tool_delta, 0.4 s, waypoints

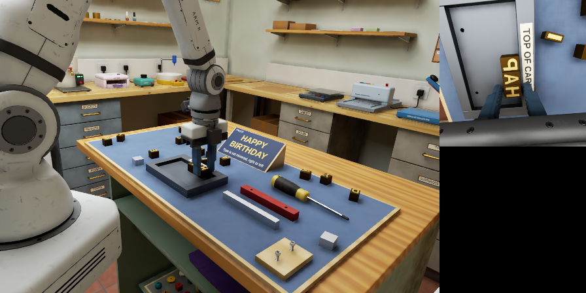R -25 316 718, 1 100 0, 75 -1 66, 33. Base. Camera 360, 2 33 94, 100 -5 0

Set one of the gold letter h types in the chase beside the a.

R500500497500500500497 B499500500
